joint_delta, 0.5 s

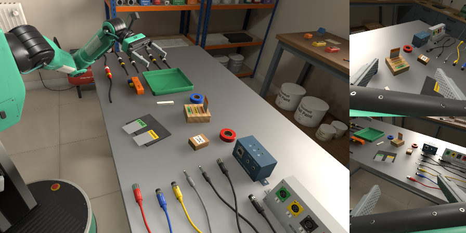R joints 48 28 -13 131 -94 86 -18, 470 -87 282, 26 87 -42, 95 -14 28, 110. L joints -40 41 77 139 -100 61 3, 366 540 215, 94 0 -33, 1 -100 3, 110. Torso joints 569. Camera 816 -135 580, -35 70 -62, 86 50 7

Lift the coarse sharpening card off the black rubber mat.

R519469418517409505622452 L507513512498522527593463
